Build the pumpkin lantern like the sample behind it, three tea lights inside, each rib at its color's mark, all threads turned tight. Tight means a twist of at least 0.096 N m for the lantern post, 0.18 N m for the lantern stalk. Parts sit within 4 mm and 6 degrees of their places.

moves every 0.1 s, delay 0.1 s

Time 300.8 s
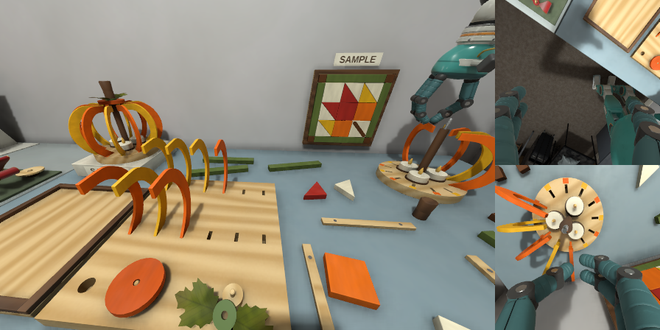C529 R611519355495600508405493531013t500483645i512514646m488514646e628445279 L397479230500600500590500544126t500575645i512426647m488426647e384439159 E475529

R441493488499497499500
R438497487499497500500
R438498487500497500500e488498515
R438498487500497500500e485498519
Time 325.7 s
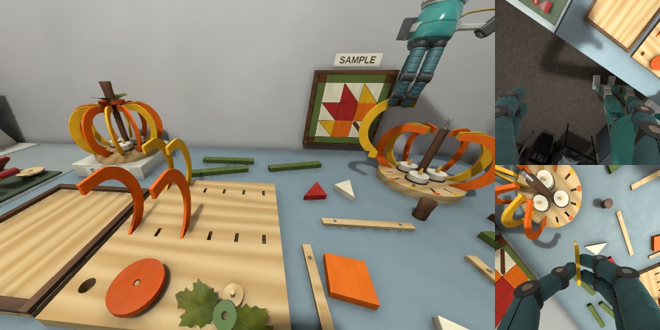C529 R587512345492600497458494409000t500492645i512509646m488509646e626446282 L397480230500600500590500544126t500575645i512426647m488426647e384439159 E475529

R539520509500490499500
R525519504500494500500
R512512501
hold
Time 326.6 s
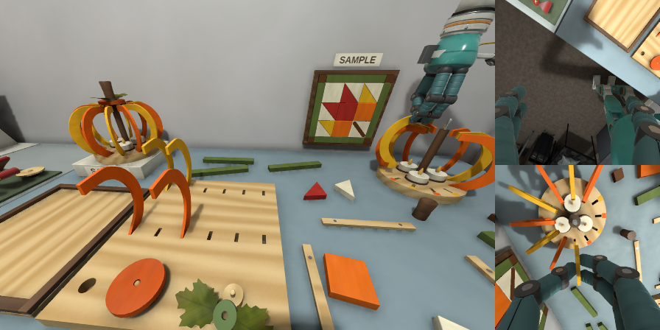C529 R599519348493600497468494405000t500492645i512509646m488509646e627447281 L397480231500600499590500544126t500575645i512426647m488426647e384439159 E475529

R501509500
R501511500
R500509500
hold
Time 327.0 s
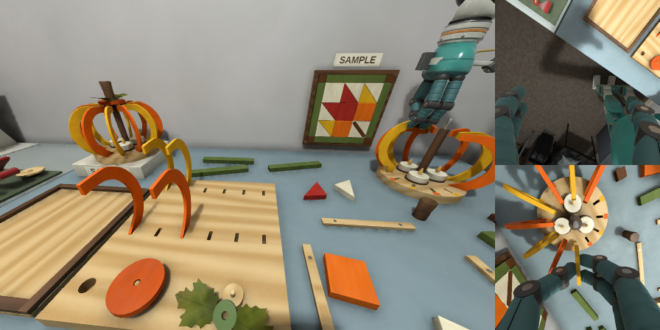C529 R599523348493600497468494405000t500492645i512509646m488509646e627448282 L397480231500600499590500544126t500575645i512426647m488426647e384439159 E475529

hold
hold
R500500500
hold
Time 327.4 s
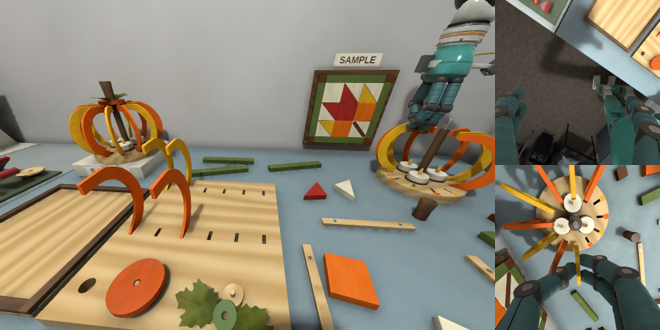C529 R599523348493600497468494405000t500492645i512509646m488509646e627448282 L397480231500600499590500544126t500575645i512426647m488426647e384439159 E475529

R500502500
R500505500
R500508500
R500508500
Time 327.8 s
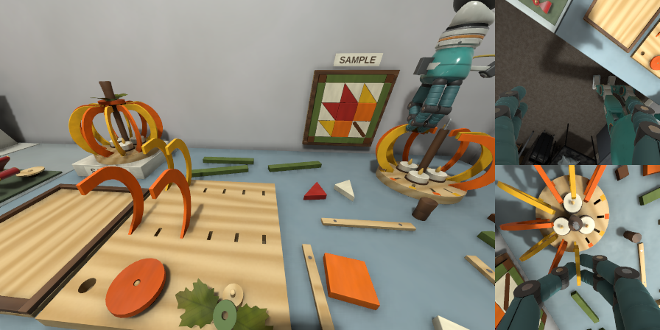C529 R599525348493600497468494405000t500492645i512509646m488509646e627448282 L397480231500600499590500544126t500575645i512426647m488426647e384439159 E475529

R500505500
hold
hold
Rt500511495i500490496m500490496
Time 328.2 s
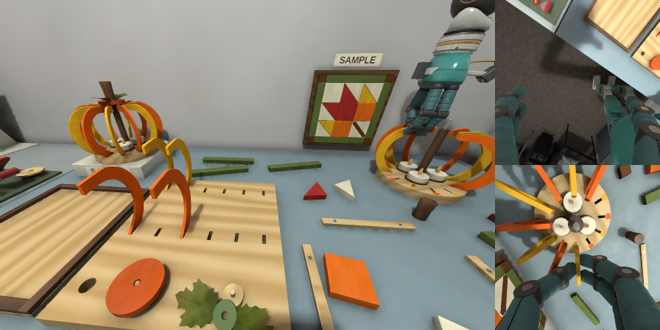C529 R600526347493600497466494406000t500492645i512509646m488509646e627449281 L396480232500600499591500542126t500575645i512426647m488426647e382439161 E475529

R500500500t500504499i500496499m500497499
R500498499t500499500i500501500m500501500
R498495498t500498500i500502500m500502500
R493486496500501500500t500497500i500503500m500503500
R485478493500504500500t500496500i500504500m500504500
R468479487501510500500t500490500i500509500m500509500
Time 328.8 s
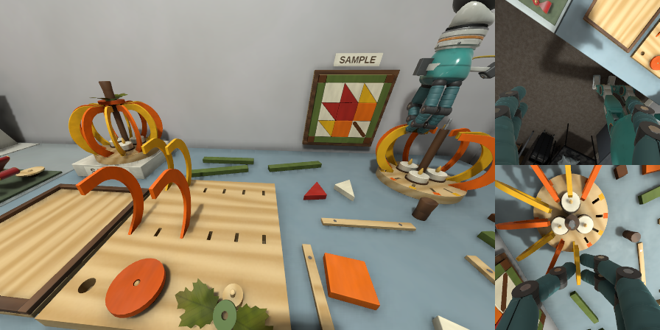C529 R597522346493600497466494406005t500489646i512511647m488511647e628447281 L397480231500600499590500544126t500575645i512426647m488426647e384439159 E475529

R451486480501515500500
R442493477500517500500
R439497476500518500500
R438498475500519500500e488503517
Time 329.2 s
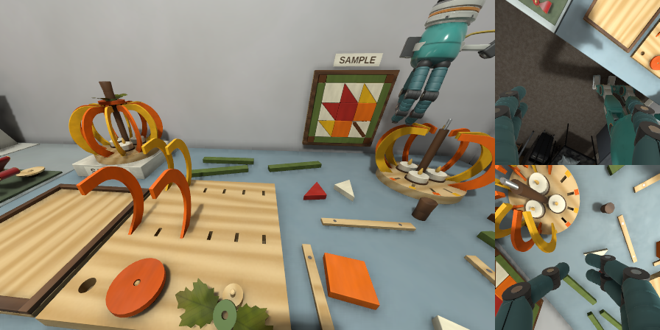C529 R576517337493600499446496416022t500480646i512519647m488519647e626447281 L396480232500600499591500542126t500575645i512426647m488426647e382439161 E475529

R438497475500519500500
R437496475500519500500
R438498475500520500500
R439499475500520500500
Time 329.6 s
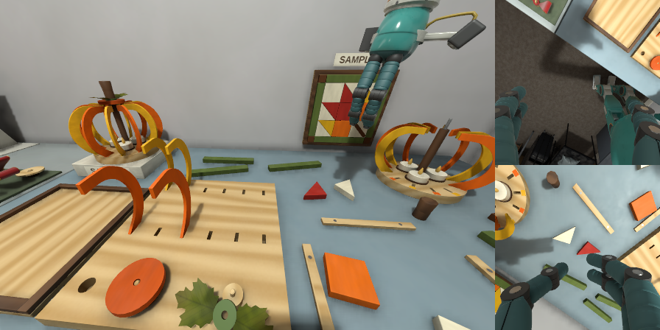C529 R549515326494600502425497433023t500479646i512520647m488520647e617449295 L397479230500600499590500544126t500575645i512426647m488426647e384439159 E475529

R439499475500519500500e458508536
R438499475500519500500e450506535
R437499475500519500500e443506533
R439500475500519499500
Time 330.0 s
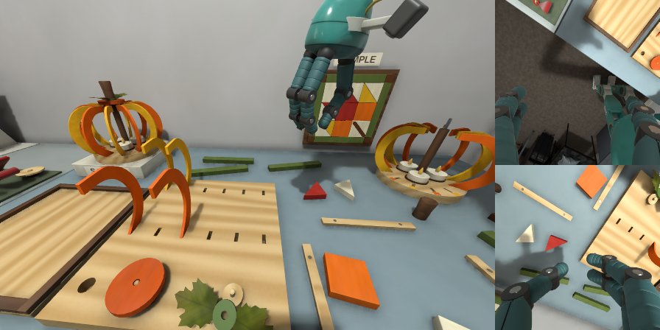C529 R522515315496600504410498457023t500479646i512520647m488520647e595453310 L397479230500600500590500544126t500575645i512426647m488426647e384439159 E475529

R438501475500520499500
R437499475500520500500
R439499475500519500500
R441501476500518500500e433499502
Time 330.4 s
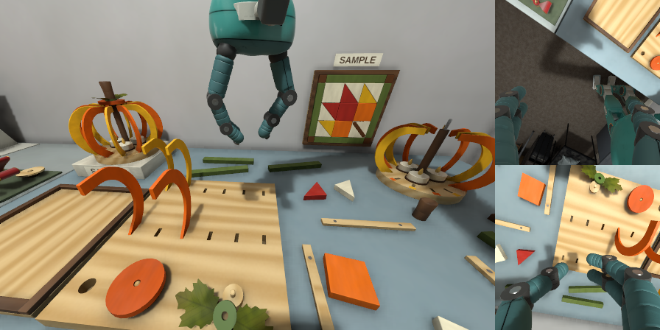C529 R493512305498600505401499486023t500479646i512520647m488520647e562453317 L393477232500600499590500543126t500575645i512426647m488426647e380436160 E475529

R446504478500516500500
R461511484500512500500
R477517490500507500500
R490512496500503501500
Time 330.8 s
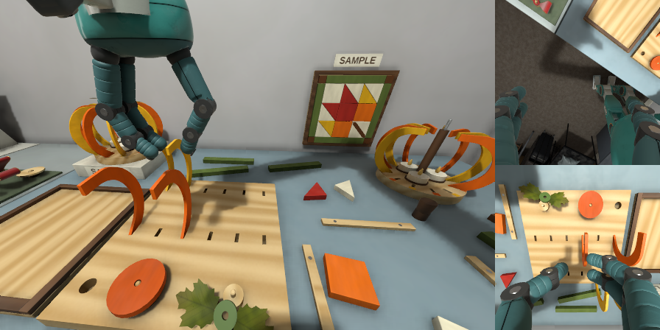C529 R475518297501600505400500507023t500479646i512520647m488520647e545457315 L396480232500600499591500542126t500575645i512426647m488426647e382439161 E475529

R498504499
hold
hold
R500507500t500505500i500495500m500496500
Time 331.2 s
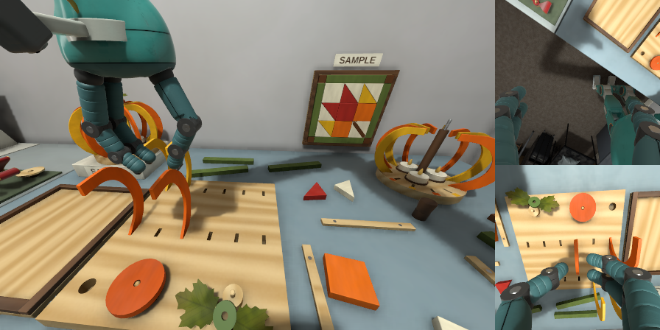C529 R471518296500600505400500508023t500479646i512520647m488520647e541455315 L393477232500600500590500543126t500575645i512426647m488426647e380436160 E475529

R500513500m500495500
R500515500t500505500i500494500m500495500
R500512500t500505500i500494500m500495500
R500507499t500505500i500494500m500495500
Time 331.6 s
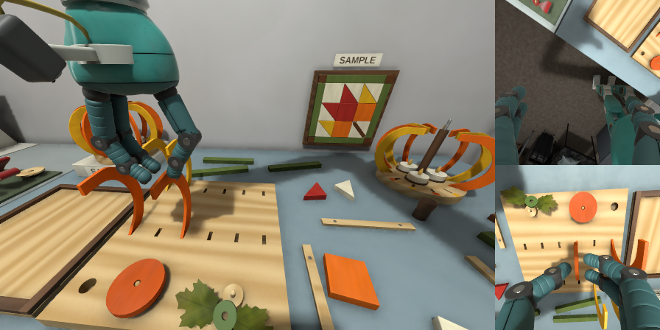C529 R471523296500600505400499508013t500484646i512515647m488515647e541459316 L393477232500600499590500543126t500575645i512426647m488426647e380436160 E475529

Rt500505500i500494500m500495500
R500501500t500505500i500494500m500495500
Rt500505500i500494500m500495500
Rt500501500i500499500m500495500
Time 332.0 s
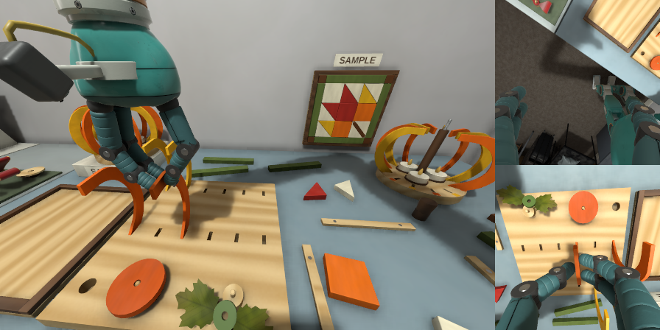C529 R471524296500600505400499508003t500490646i512509647m488510647e541459316 L393477232500600500590500543126t500575645i512426647m488426647e380436160 E475529

R500499500t500504498i500496498m500497499
R500495500t500511495i500491496m500493497
R500490501t500517491i500487493m500490494
R500485501t500517491i500486493m500488494
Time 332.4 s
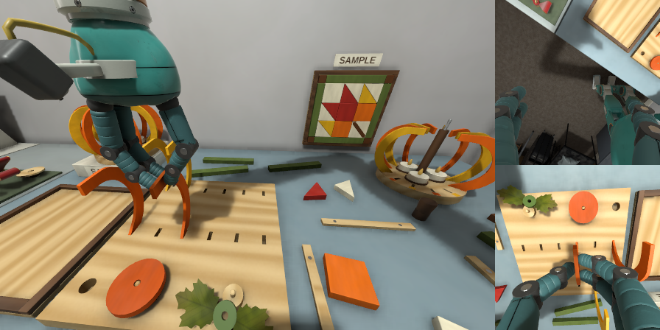C529 R471523296500600505400499508001t500490646i512508647m488509647e541458316 L393477232500600499590500543126t500575645i512426647m488426647e380436160 E475529

R500483500t500517491
R500489500i500486494
Rt500516492
R500500500
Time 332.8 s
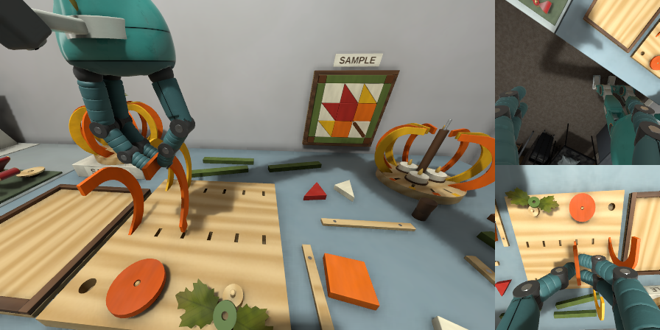C529 R471517296500600505400499508000t500491645i512507647m488509646e541456315 L393477232500600500590500543126t500575645i512426647m488426647e380436160 E475529

hold
R501498500
R508489502500497500500
R517480506500493500500
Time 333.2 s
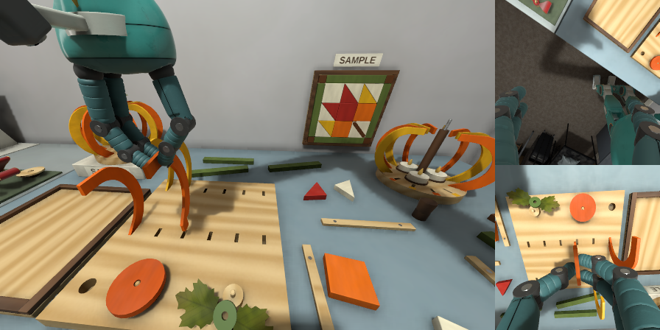C529 R472515296500600505400500506000t500491645i512507647m488509646e543455316 L393477232500600499590500543126t500575645i512426647m488426647e380436160 E475529

R534479513500486500500e538486504
R549484517500480501500e556489503
R558489521500476501500e567494499
R561492522500474500500
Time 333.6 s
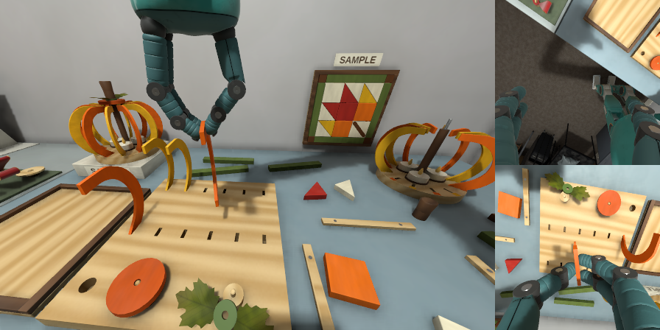C529 R493511302497600505402498480000t500491645i512507647m488509646e567453315 L394480232500600500591500542126t500575645i512426647m488426647e381439161 E475529

R562496522500474500500
R562497521499474500500
R562498522499474500500
R561499522500474500500
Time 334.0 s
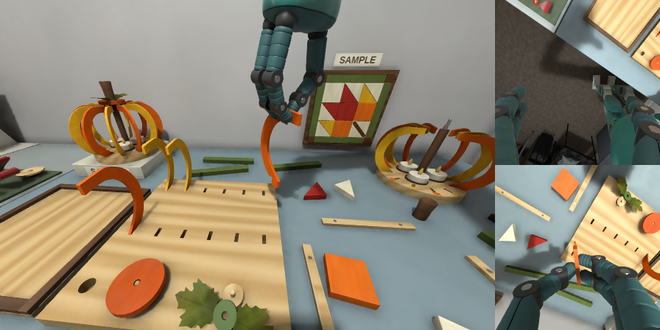C529 R521509312494600503418497443000t500491645i512507647m488509646e598452308 L397480230500600500590500544126t500575645i512426647m488426647e385439159 E475529

R562500522500474500500
R561500522500474500500
R562499523500473500500
R561498522499473499500
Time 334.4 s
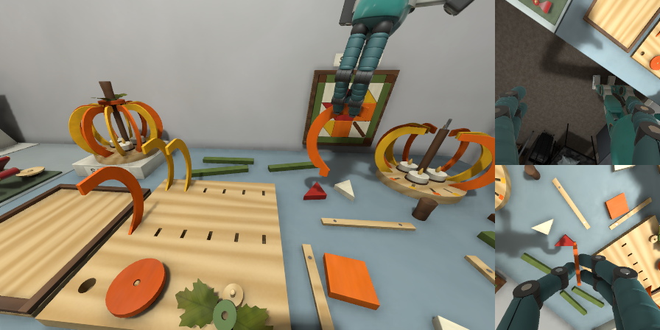C529 R545506322493600500445496416000t500491645i512507647m488509646e617446291 L393477232500600500590500543126t500575645i512426647m488426647e380436160 E475529

R561499522499474499500
R561501522500474500500
R561504522500474500500
R560508521500474499500
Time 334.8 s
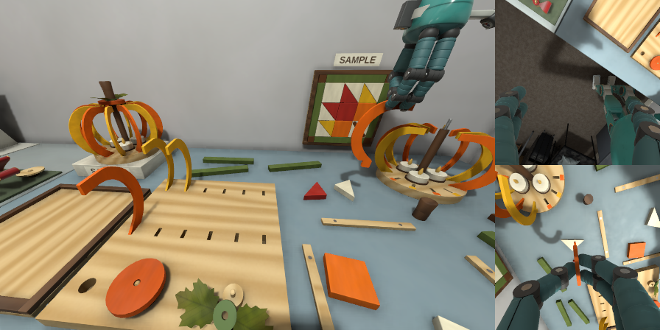C529 R574509332493600497482496402000t500491645i512507647m488509646e628444279 L397480230500600500590500544126t500575645i512426647m488426647e384439159 E475529

R556514520500475499500
R551519518500478500500
R538520513500485500500
R524519508500491499500
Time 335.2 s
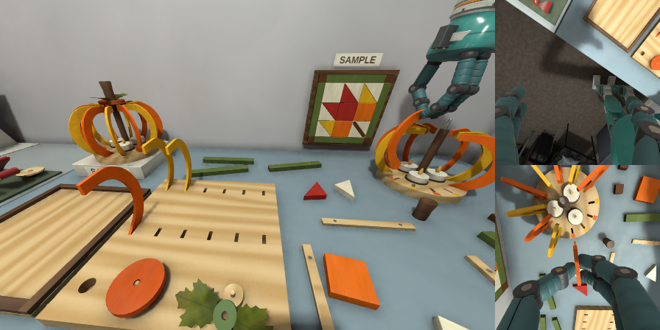C529 R596516339494600494512495401000t500491645i512507647m488509646e629444277 L397480231500600499590500544126t500575645i512426647m488426647e384439159 E475529

R510512503
R503504501
hold
hold
R500504500
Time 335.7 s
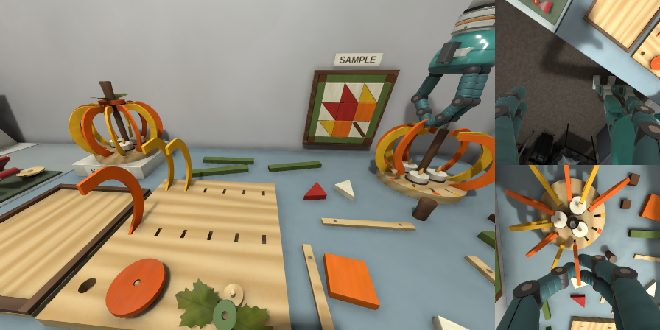C529 R599519340495600494515495401000t500491645i512507647m488509646e629444277 L397480230500600500590500544126t500575645i512426647m488426647e384439159 E475529

R500508500
R500510500
R499508500
hold
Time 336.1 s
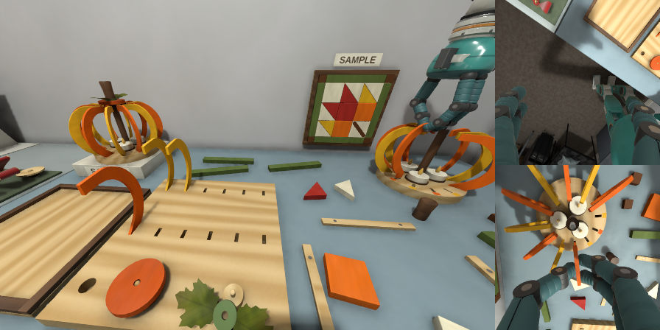C529 R599522340495600494515495401000t500491645i512507647m488509646e629445278 L397480231500600499590500544126t500575645i512426647m488426647e384439159 E475529

R500502500
hold
R500500500
R500500500
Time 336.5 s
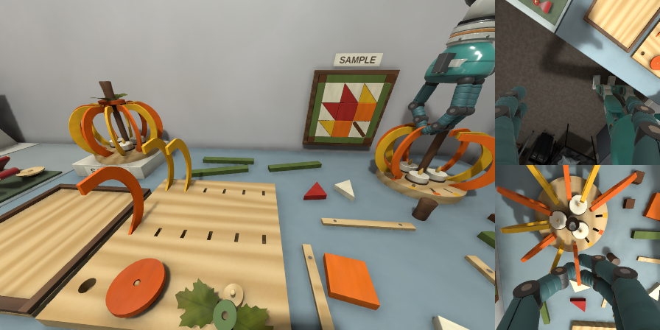C529 R596521340495600494514495401000t500491645i512507647m488509646e626443277 L393477232500600499590500543126t500575645i512426647m488426647e380436160 E475529

R500503500
R500507500
R500508500
R500506499
R500504499
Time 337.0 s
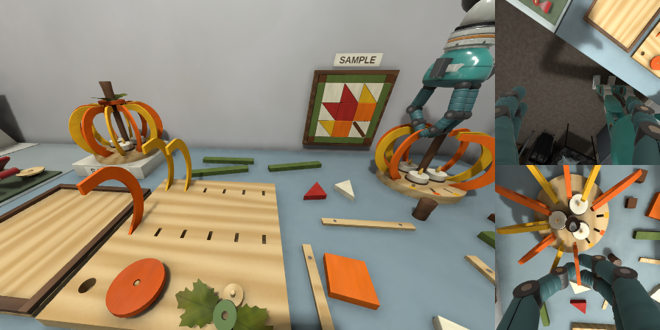C529 R596523340495600494514495401000t500491645i512507647m488509646e626443277 L393477232500600499590500543126t500575645i512426647m488426647e380436160 E475529

hold
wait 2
R500500500t500508497i500493497m500493498
R500499500t500499500i500499500m500499500
R500498499t500499500i500501500m500501500
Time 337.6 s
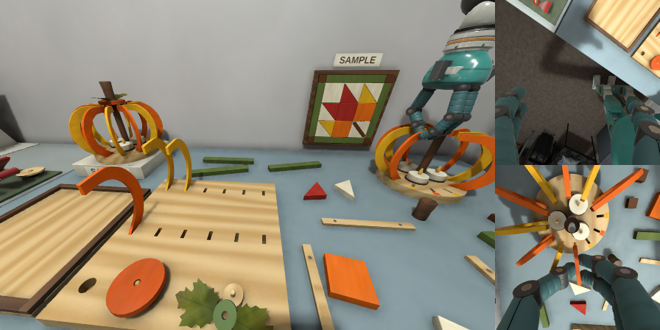C529 R599526339495600494514495401000t500491645i512508647m488509647e628446277 L396480233500600499591500542126t500575645i512426647m488426647e382439161 E475529

R499495499t500498500i500503500m500503500
R494486498501502500500t500497499i500504499m500504499
R485478498501506500500t500492499i500510499m500508499
R466479497500513500500t500491500i500510500m500509500
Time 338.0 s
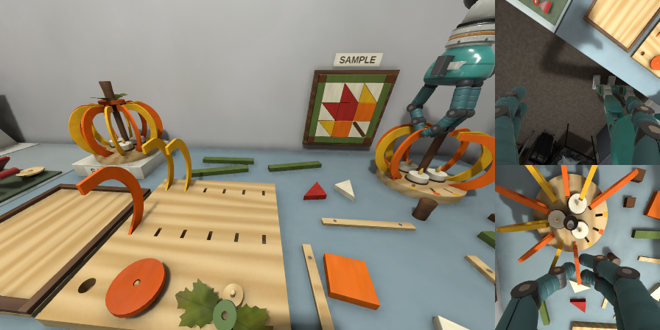C529 R597522339495600495513496401006t500488645i512511647m488512646e629444277 L397480231500600499590500544126t500575645i512426647m488426647e384439159 E475529

R448487495500520500500
R438494494500524500500
R434496494501525500500t500498500
R433497494501526500500
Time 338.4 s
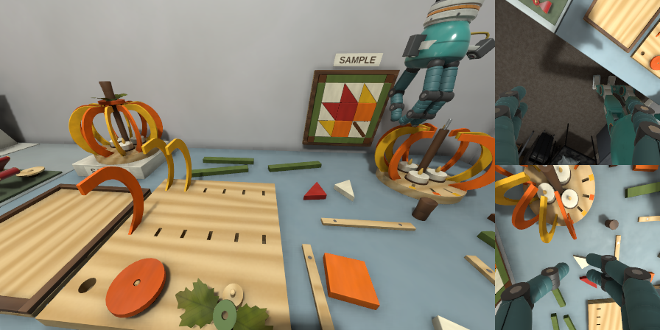C529 R575517337495600497482496402023t500480645i512520647m488520646e625449284 L396480233500600499591500542126t500575645i512426647m488426647e382439161 E475529

R433498493500526501500
R434498493500526501500e469514535
R434497494501526500500e463512536
R434498494501526500500e457512535
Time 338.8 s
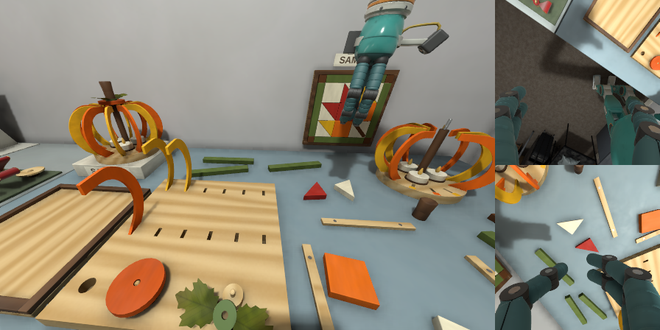C529 R543513334494600500447497415024t500479645i512520647m488520646e609452300 L393477232500600499590500543126t500575645i512426647m488426647e380436160 E475529

R433500493500527500500e451513534
R434498494500527500500e446509530
R434501493500526500500
R435499493501525500500
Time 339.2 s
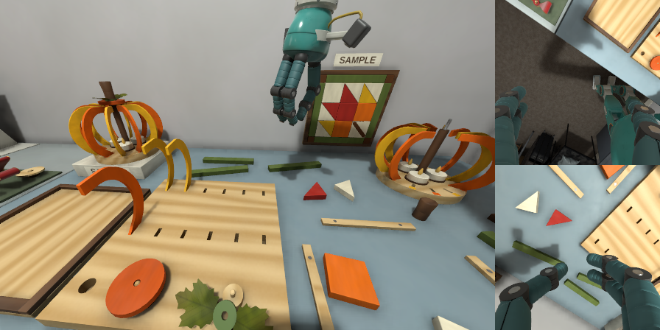C529 R514513331495600503418498442024t500479645i512520647m488520646e585457313 L393477232500600499590500543126t500575645i512426647m488426647e380436160 E475529

R435500493501526500500
R434500494501526500500
R434500494500525500500e433500503
R436501494500525500500e434498497
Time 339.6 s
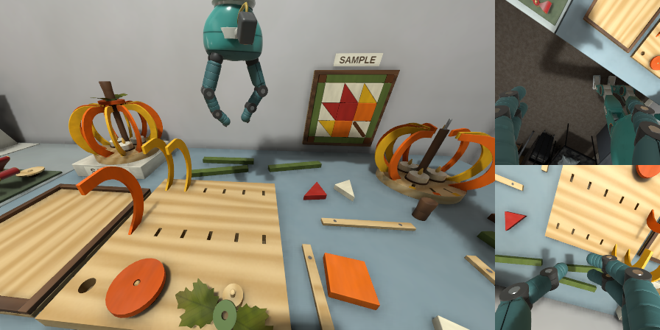C529 R488515328498600505403499476024t500479645i512520647m488520646e559461318 L397480231500600499590500544126t500575645i512426647m488426647e384439159 E475529

R442504494501523500500
R459512495501516500500
R475516497500510500500
R489512500
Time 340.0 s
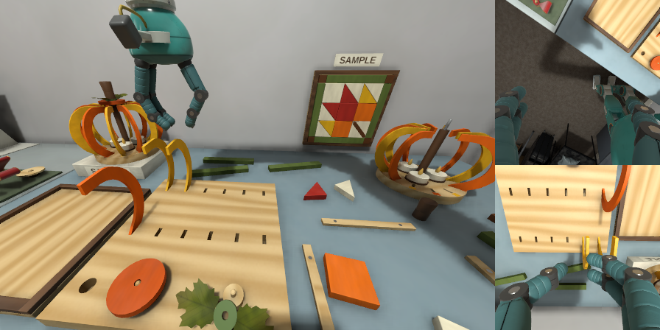C529 R467518327500600505400500506024t500479645i512520647m488520646e539464315 L396480232500600499591500542126t500575645i512426647m488426647e382439161 E475529

hold
hold
hold
R500507500t500504500i500495500m500496500
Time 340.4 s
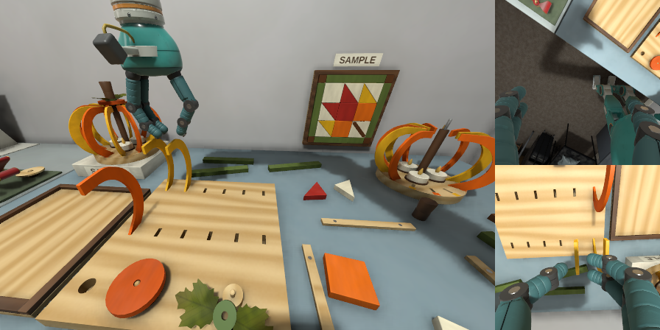C529 R462518327500600505400500508024t500479645i512520647m488520646e535461314 L393477232500600500590500543126t500575645i512426647m488426647e380436160 E475529

R500514499m500495500
R501516499t500504500i500494500
R500512500t500504500i500494500m500495500
R500507500t500504500i500494500m500495500
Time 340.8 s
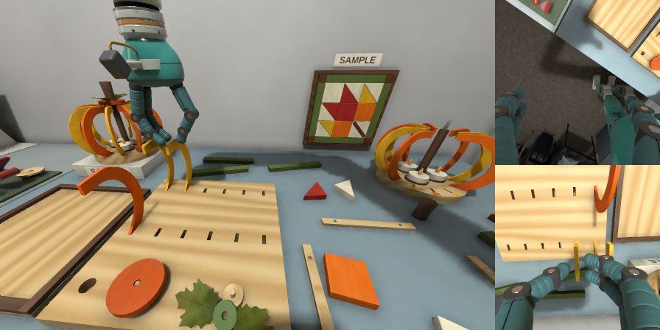C529 R462523326500600505400500508015t500483645i512515647m488516647e535465314 L393477232500600499590500543126t500575645i512426647m488426647e380436160 E475529

Rt500504500i500494500m500495500
Rt500504500i500494500m500495500
Rt500504500i500494499m500495500
Rt500504500m500495500
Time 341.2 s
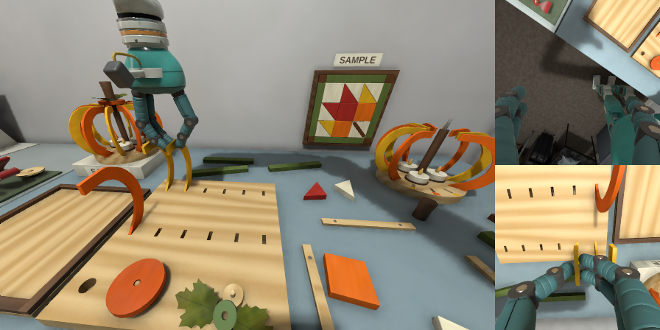C529 R462524326500600505400500508004t500487645i512508647m488510647e535465314 L393477232500600499590500543126t500575645i512426647m488426647e380436160 E475529

R500499500t500499500i500499500m500495500
R500495500t500504498i500496498m500497498
R500490500t500510495i500491496m500494496
R500485500t500517492i500487494m500491495
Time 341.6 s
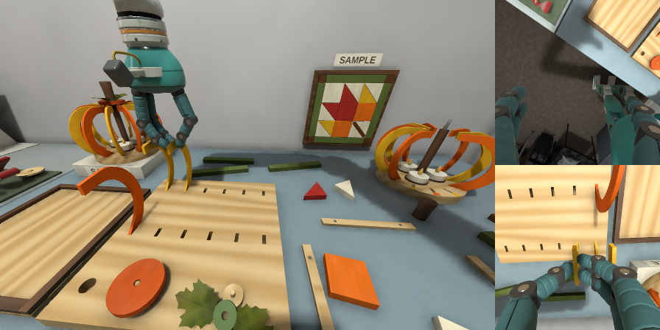C529 R462523326500600505400500508002t500488645i512507647m488507647e535464314 L393477232500600499590500543126t500575645i512426647m488426647e380436160 E475529

R500483500m500490495
R500489500m500489495
Ri500487494
hold
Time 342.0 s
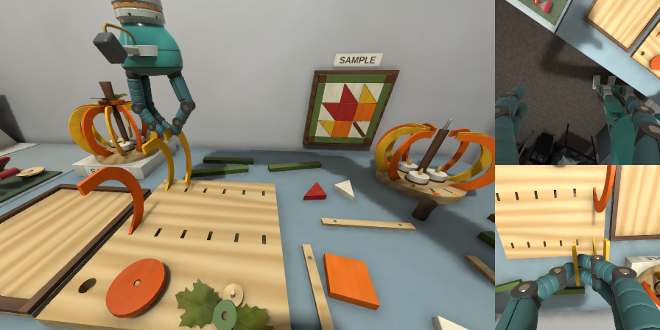C529 R462517326500600505400500508000t500490645i512506646m488507646e535462314 L393477232500600499590500543126t500575645i512426647m488426647e380436160 E475529

hold
R508489500500507500500
R518478501500515501500
R531477502500525501500e529485506
R541484502500534500500e537487506
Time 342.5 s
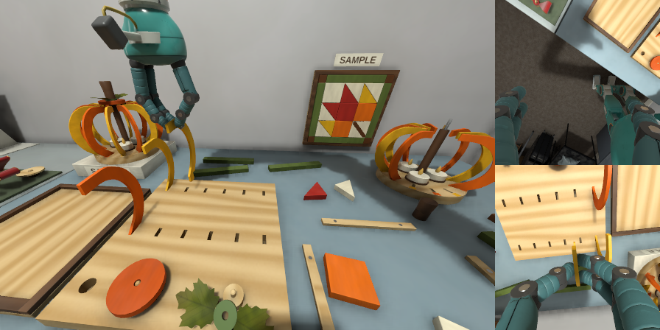C529 R467511327500600505403499523000t500490645i512506646m488507646e543458316 L393477232500600500590500543126t500575645i512426647m488426647e380436160 E475529

R545489502500538500500e541491505
R545493502500538500500
R545495502500538500500
R545496502500538500500
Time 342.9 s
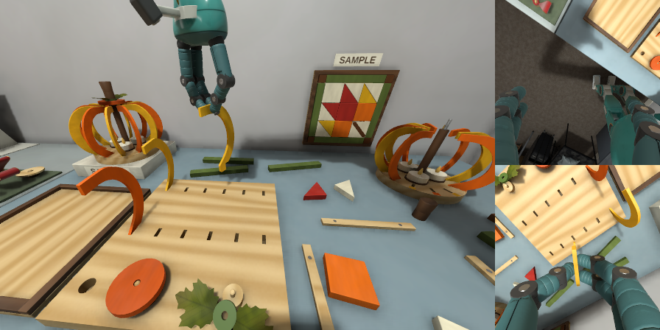C529 R487507327503600505430498571000t500490645i512506646m488507646e561455317 L393477232500600499590500543126t500575645i512426647m488426647e380436160 E475529

R546498501499539500500
R545498502500538500500
R545499502500538500500e541492490
R545500502500538500500
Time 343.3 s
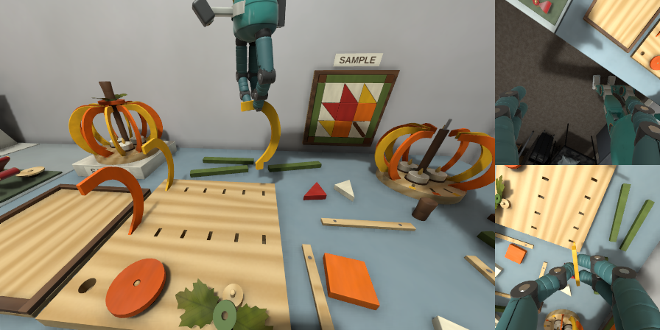C529 R507506328504600503480498598000t500490645i512506646m488507646e580453314 L393477232500600500590500543126t500575645i512426647m488426647e380436160 E475529

R545500502500539500500
R545500502500538500500
R545500502501538500500
R545500502500538499500
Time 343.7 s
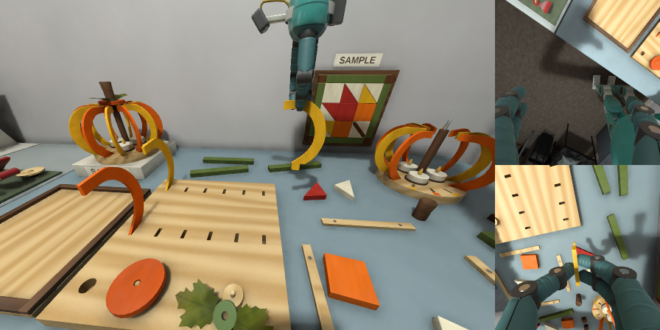C529 R527506329505600501537498593000t500490645i512506646m488507646e597450307 L393477232500600499590500543126t500575645i512426647m488426647e380436160 E475529

R545500502500538499500
R545499502500538499500
R545499502500538499500
R545499502501538499500
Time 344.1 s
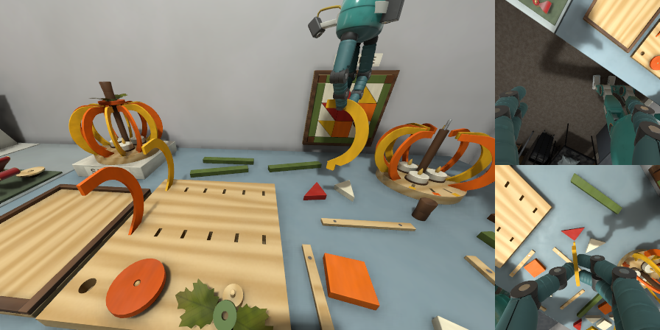C529 R546506329505600498582497557000t500490645i512506646m488507646e611447296 L393477232500600500590500543126t500575645i512426647m488426647e380436160 E475529

R546499502500538499500
R546500502500538500500
R545502502500537500500
R545503502500537499500
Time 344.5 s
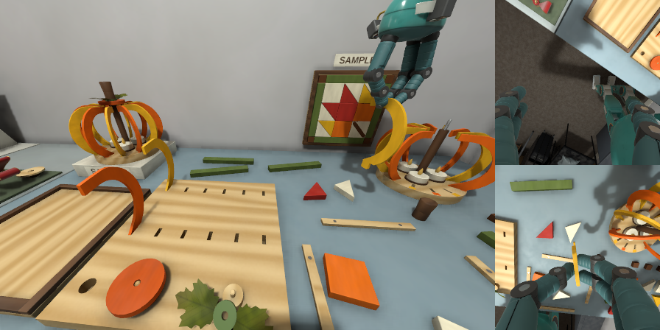C529 R566506330503600495600497503000t500490645i512506646m488507646e622443283 L393477232500600500590500543126t500575645i512426647m488426647e380436160 E475529

R546505503500538499500
R545508503500538499500
R546513503500538499500
R544516503500535499500
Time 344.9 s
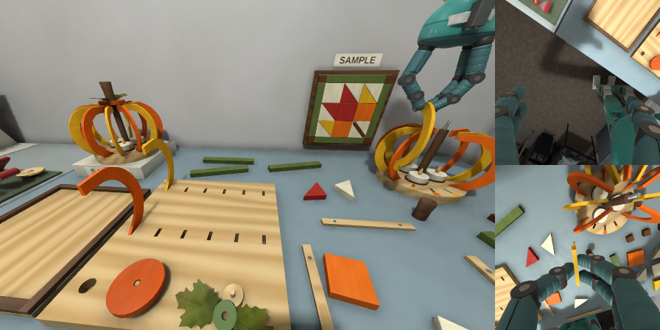C529 R586509331501600494585496448000t500490645i512506646m488507646e627439273 L393477232500600500590500543126t500575645i512426647m488426647e380436160 E475529

R535519503500526499500
R524519504500517499500
R511512503
R503504501500502500500
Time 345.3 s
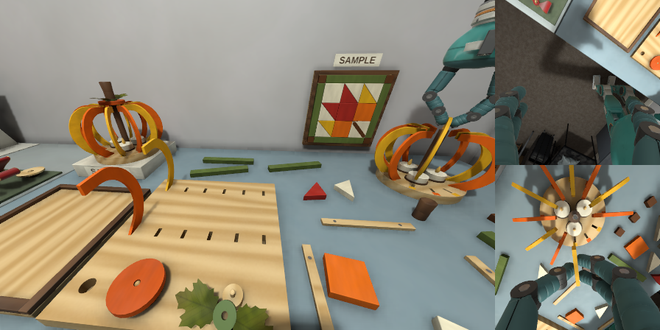C529 R602519332500600493562495422000t500490645i512506646m488507646e630442271 L396480233500600499591500542126t500575645i512426647m488426647e382439161 E475529

hold
hold
R500504500
R500509500
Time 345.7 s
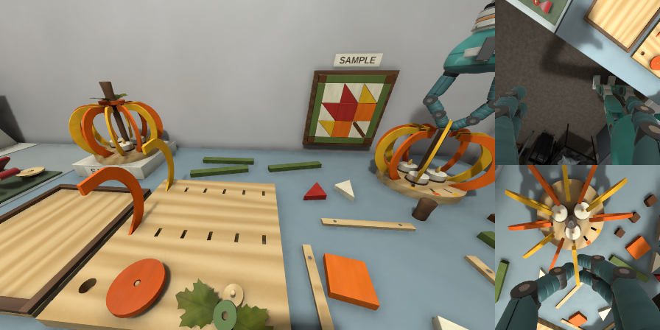C529 R599517333499600493562495422000t500490645i512506646m488507646e628439271 L393477232500600500590500543126t500575645i512426647m488426647e380436160 E475529

R500510500
R500508500
R500505500
hold
